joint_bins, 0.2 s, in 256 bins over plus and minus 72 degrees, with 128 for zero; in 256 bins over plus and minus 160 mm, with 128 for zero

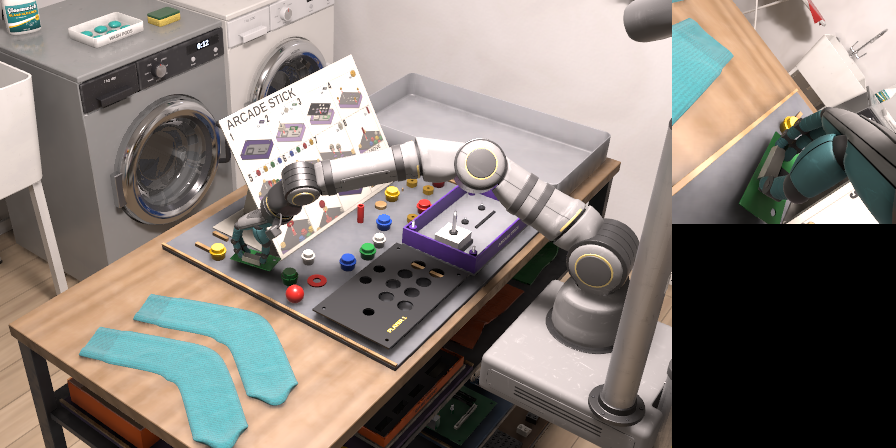R joints -6 58 44 55 -64 50 47, 639 265 54, 0 0 -100, 99 12 0, 31, tips 12 17 104, 18 64 105, 3 59 105. Torso joints 501. Base. Camera -302 1236 1023, 50 -66 -55, -79 -61 1

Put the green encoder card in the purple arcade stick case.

140 117 137 138 137 128 113 53 129 129 127 128 128 128 128 128 128 128 128 128 128
